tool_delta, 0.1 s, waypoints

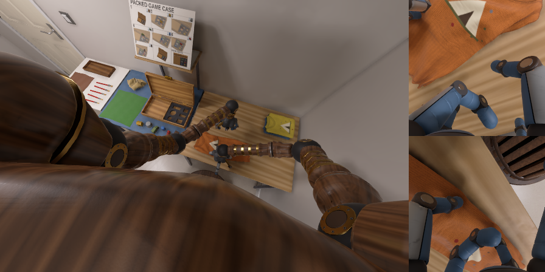R 124 1106 251, 2 99 10, -98 0 22, 78, tips 0 -49 179, 140 0 161, -2 49 178, 26 0 113. L 171 1001 456, 1 100 -7, -100 2 8, 80, tips 0 50 179, -26 0 114, 0 -50 179, -140 0 160. Base. Head 18 69. Camera 1127, 0 93 36, 100 0 0

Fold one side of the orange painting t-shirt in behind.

R502500502501500500501t500500500i500500500m502501501r500500501 L519507517497503511499t500500500i500500501m500499500r501500501 B500500500
